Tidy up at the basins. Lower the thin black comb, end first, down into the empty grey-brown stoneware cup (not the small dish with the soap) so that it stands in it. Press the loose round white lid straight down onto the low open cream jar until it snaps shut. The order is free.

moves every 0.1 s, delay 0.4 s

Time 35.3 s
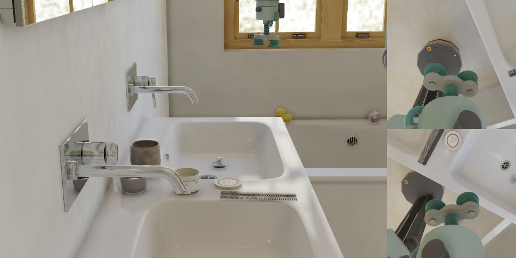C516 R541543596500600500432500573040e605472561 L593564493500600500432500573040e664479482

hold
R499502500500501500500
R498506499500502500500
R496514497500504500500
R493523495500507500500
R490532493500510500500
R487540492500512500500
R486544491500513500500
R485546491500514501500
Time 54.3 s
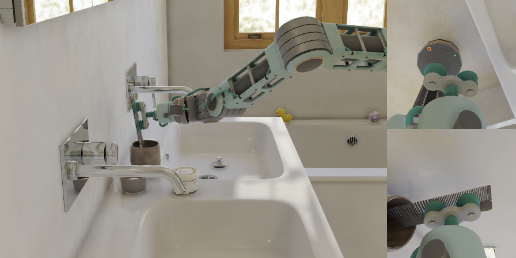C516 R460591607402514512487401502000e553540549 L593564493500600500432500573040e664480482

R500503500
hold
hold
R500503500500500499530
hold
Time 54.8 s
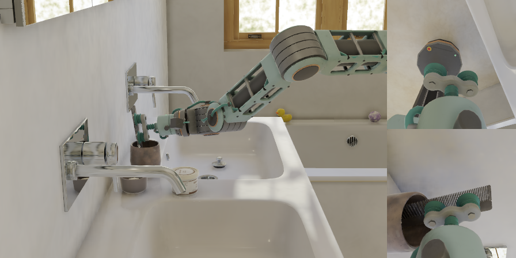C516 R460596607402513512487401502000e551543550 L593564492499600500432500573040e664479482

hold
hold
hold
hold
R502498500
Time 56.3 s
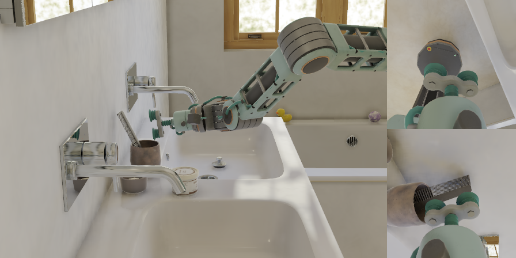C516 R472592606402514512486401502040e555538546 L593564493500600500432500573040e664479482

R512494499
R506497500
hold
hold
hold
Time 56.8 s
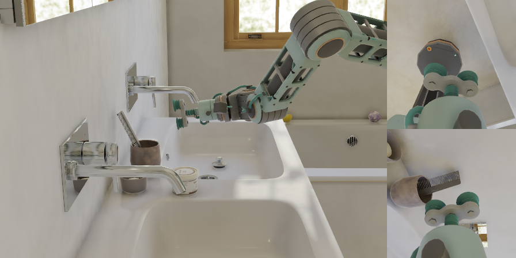C516 R486586604402514512486401501040e561529541 L593564493500600500432500573040e664479482

hold
hold
hold
hold
hold
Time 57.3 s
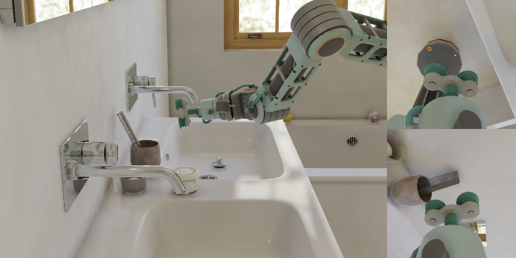C516 R487586604402514512486401501040e561529541 L593564493500600500432500573040e664479482

hold
hold
hold
hold
hold
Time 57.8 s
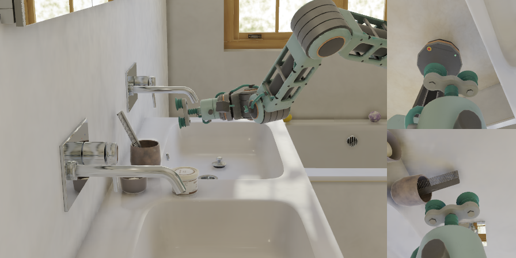C516 R487586604402514512486401501040e561529541 L593564493500600500432500573040e664479482

done
